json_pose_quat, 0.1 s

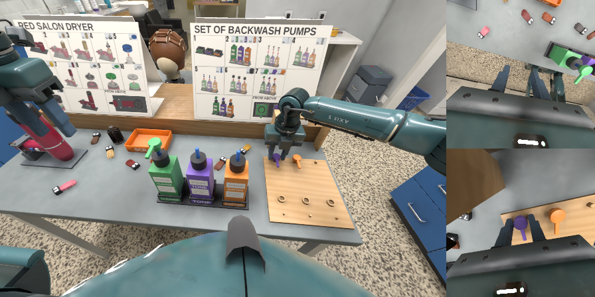R 514 -143 23, 0 -1 -100, 1 -100 1, 33. L 331 351 257, 1 0 -100, 6 -100 0, 44. Base. Head 5 46. Camera 109 7 464, 69 6 -72, 9 -100 0
{"right": {"position": [0.514, -0.143, 0.023], "rotation": [0.006, 1.000, 0.004, 0.001], "gripper": 0.033}, "left": {"position": [0.331, 0.351, 0.257], "rotation": [0.000, 1.000, 0.029, 0.003], "gripper": 0.044}, "base": [0.000, 0.000, 0.000], "head": [0.089, 0.803]}

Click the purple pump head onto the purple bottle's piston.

{"right": {"gripper": 0.010}}
